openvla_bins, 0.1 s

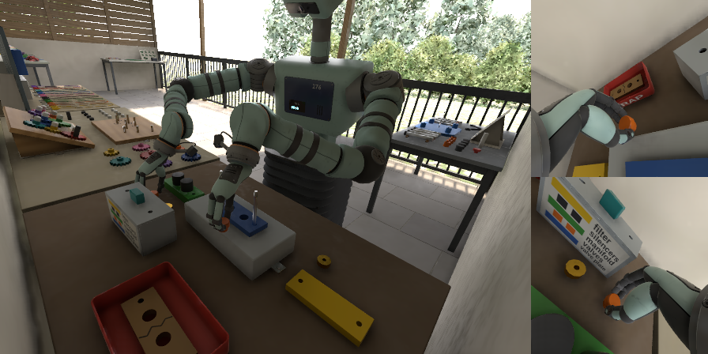R -323 42 724, -7 89 44, -70 27 -66, 20, tips 13 23 104, 20 56 105, 6 56 105. L -83 85 494, -8 90 44, 33 -39 86, 20, tips 13 -23 104, 20 -56 105, 5 -55 105. Base. Camera 1185, 7 -89 -44

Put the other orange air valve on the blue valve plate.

128 128 128 128 128 128 17 128 128 128 128 128 128 128 127 128 133 123 135 126 141 135 16 128 128 128 128 128 128 128 128 128 128 128 128
